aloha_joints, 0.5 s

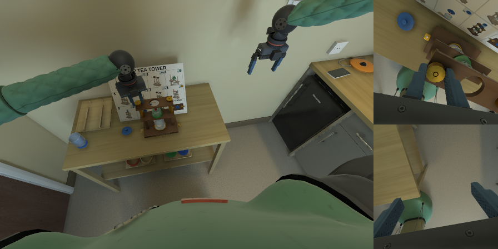R joints -40 122 18 114 104 -57 36, 662 -476 338, 0 0 -100, 0 -100 0, 110. L joints 67 43 -80 117 72 -92 88, 657 116 250, 0 0 -100, 26 -96 0, 29. Torso joints 801. Base. Camera 132 -16 807, 54 -11 -84, -19 -98 0
[1.170, 0.746, -1.390, 2.042, 1.258, -1.610, 1.528, 0.26, -0.695, 2.129, 0.311, 1.992, 1.811, -0.993, 0.630, 1.00, 0.801, 0.000, 0.000, 0.000]

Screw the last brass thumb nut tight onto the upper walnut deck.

[1.252, 0.754, -1.488, 2.038, 1.298, -1.547, 0.463, 0.00, -0.696, 2.130, 0.311, 1.992, 1.811, -0.992, 0.631, 1.00, 0.801, 0.000, 0.000, 0.000]
